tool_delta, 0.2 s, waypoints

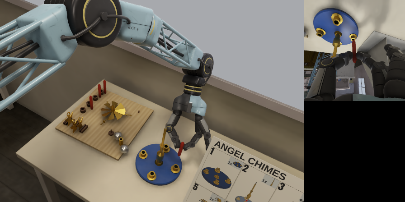R 171 723 543, -9 81 -58, 97 -5 -23, 6, tips 0 -16 175, 30 95 176, 0 13 178, -30 95 176. Camera 852, 6 70 72, 100 -9 0

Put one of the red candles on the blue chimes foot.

R491502515512500517494t500517492i500500500m500472485r500500500
